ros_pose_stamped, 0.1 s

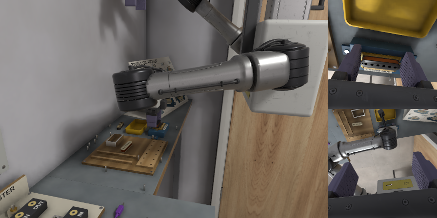R 500 30 487, 0 0 -100, 0 -100 0, 94. L 432 13 47, 0 0 -100, -1 -100 0, 67. Base. Camera 211 849 381, 20 -93 -31, -97 -22 3
right_pose: {position: {x: 0.4999, y: 0.0303, z: 0.4871}, orientation: {x: -1.000, y: 0.000, z: 0.000, w: 0.000}}
right_gripper: {position: 0.0940}
left_pose: {position: {x: 0.4322, y: 0.0128, z: 0.0474}, orientation: {x: -1.000, y: 0.003, z: -0.002, w: 0.001}}
left_gripper: {position: 0.0668}
base: {forward: 0.0000, left: 0.0000, turn_left: 0.000}

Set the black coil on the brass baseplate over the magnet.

right_pose: {position: {x: 0.5000, y: 0.0303, z: 0.4872}, orientation: {x: -1.000, y: 0.000, z: 0.000, w: 0.000}}
left_pose: {position: {x: 0.4322, y: 0.0128, z: 0.0477}, orientation: {x: -1.000, y: 0.003, z: -0.002, w: 0.001}}
left_gripper: {position: 0.0818}
